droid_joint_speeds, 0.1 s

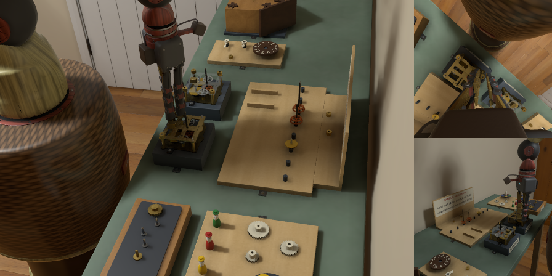R joints -10 -11 41 130 0 21 157, 316 51 75, 0 0 -100, -54 84 0, 16. Torso joints 213. Camera 499 -851 744, -10 76 -64, 100 6 -8

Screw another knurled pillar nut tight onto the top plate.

[-0.01, 0.00, 0.01, 0.00, -0.05, -0.02, -1.70, 0.88, 0.000]
